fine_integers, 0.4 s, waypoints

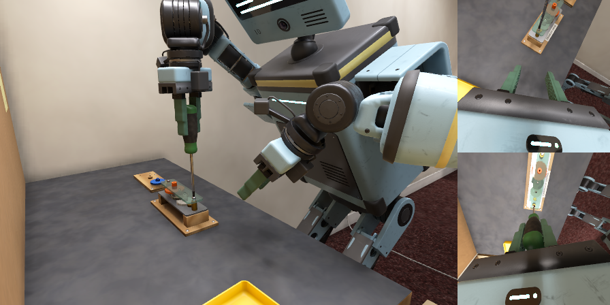R 487 76 224, 0 0 -100, -85 -53 0, 29. L 409 210 125, 32 -58 -75, -87 -49 1, 50. Base. Camera 658 641 322, -41 -88 -25, -91 42 -2
48685,7619,22423,27425,-15276,62,2887,40923,21014,12501,22792,-13281,8644,5040,0,0,0

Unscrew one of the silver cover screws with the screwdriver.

48668,7686,22116,30919,-5281,126,64,40933,21009,12498,22793,-13282,8642,5040,-13,-9,0
